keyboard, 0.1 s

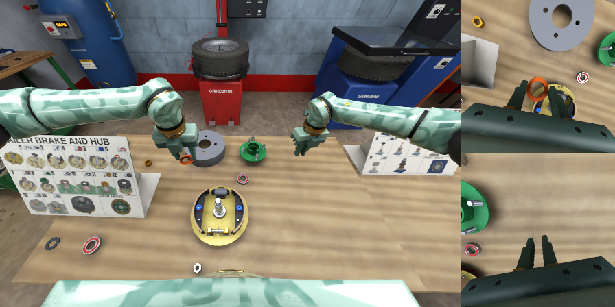R 282 475 404, 0 100 0, 99 0 16, 16. L -147 390 317, 2 100 8, 100 -2 5, 42. Base. Head 0 50. Camera 582, 0 77 64, 100 0 0

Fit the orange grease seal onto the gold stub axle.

L> d15 r1 s17 i2 e9 l2 x1
